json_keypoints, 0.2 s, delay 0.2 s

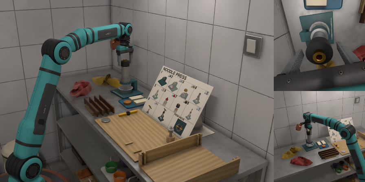R 744 456 222, 0 0 -100, -94 -35 0, 84. Camera 170 -1348 767, 32 87 -37, 94 -34 0
{"arm": {"points": [743.4, 456.4, 341.6, 792.6, 474.6, 221.8, 695.3, 438.4, 221.4]}}

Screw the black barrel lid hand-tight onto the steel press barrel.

{"arm": {"points": [743.7, 457.1, 341.5, 760.1, 486.1, 221.5, 728.0, 427.9, 221.5]}}
